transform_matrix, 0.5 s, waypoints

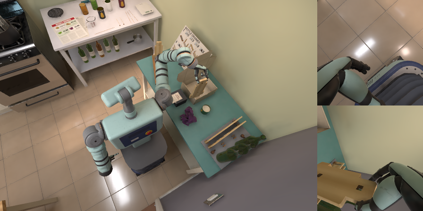R 23 -473 1282, -71 6 -70, -14 -99 5, 30, tips 12 10 104, 13 66 105, 6 38 53. L 32 268 468, 15 -77 -62, -1 -63 78, 81, tips 13 10 103, 18 -89 104, 3 -90 105. Base. Camera -309 46 2036, 36 -24 -90, -47 -88 4
right matrix: 0.692 -0.136 -0.709 0.023 -0.131 -0.989 0.062 -0.473 -0.710 0.050 -0.703 1.282; gripper: 0.030; thumb: 0.012 0.010 0.104; index: 0.013 0.066 0.105; middle: 0.006 0.038 0.053
left matrix: 0.989 -0.011 0.146 0.032 0.107 -0.627 -0.772 0.268 0.100 0.779 -0.619 0.468; gripper: 0.081; thumb: 0.013 0.010 0.103; index: 0.018 -0.089 0.104; middle: 0.003 -0.090 0.105
base: 0.000 0.000 0.000

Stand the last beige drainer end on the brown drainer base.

right matrix: 0.682 -0.211 -0.701 0.199 -0.184 -0.976 0.115 -0.391 -0.708 0.050 -0.704 1.267; gripper: 0.014; thumb: 0.014 0.032 0.100; index: 0.015 0.045 0.101
left matrix: 0.989 -0.012 0.147 0.033 0.107 -0.626 -0.772 0.268 0.101 0.780 -0.618 0.468; middle: 0.003 -0.089 0.105
